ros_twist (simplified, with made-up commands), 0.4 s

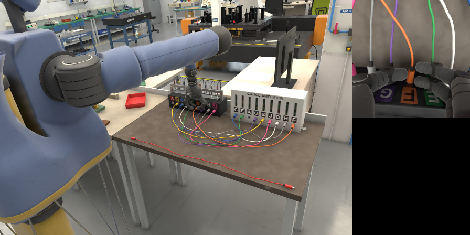R 906 -84 41, 10 1 -99, -7 100 0, 13, tips 0 -18 158, 15 17 160, -15 17 160. Base. Camera -346 -898 779, 70 55 -47, 57 -81 -10

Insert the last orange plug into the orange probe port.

twist: {linear: {x: -0.051, y: 0.007, z: 0.085}, angular: {x: -0.01, y: 0.00, z: 0.18}}
gripper: {position: 0.024}
thumb: {thumb_x: 0.000, thumb_y: -0.012, thumb_z: 0.001}
index: {index_x: 0.000, index_y: 0.007, index_z: -0.001}
middle: {middle_x: 0.000, middle_y: 0.010, middle_z: 0.001}
cmd_vel: {linear: {x: -0.001, y: 0.000}, angular: {z: -0.001}}
